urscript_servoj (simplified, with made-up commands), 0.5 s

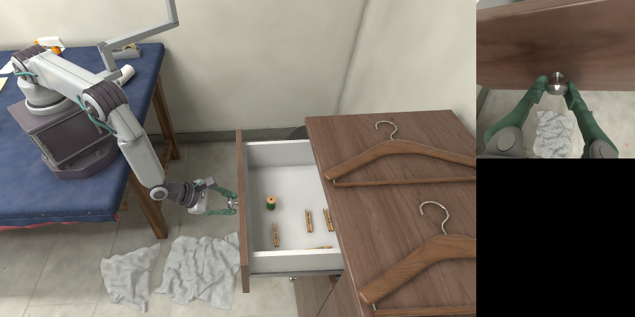R joints -6 82 88 -56 -47 -143, 512 188 51, 45 66 -60, 59 -73 -35, 29. Camera 871 -118 751, -49 47 -74, 73 69 -4
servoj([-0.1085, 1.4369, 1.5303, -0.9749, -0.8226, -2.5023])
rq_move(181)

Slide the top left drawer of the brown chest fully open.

servoj([0.0424, 1.3975, 1.8208, -0.9714, -0.9642, -2.7561])
rq_move(254)
